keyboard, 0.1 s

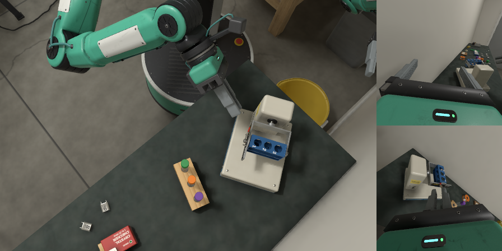R 105 552 220, 55 53 -64, -23 -64 -73, 13. L 440 513 275, -31 7 -95, -94 11 32, 110. Camera 728, 2 95 31, 100 -2 0

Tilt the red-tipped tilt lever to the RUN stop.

R> f1 s1
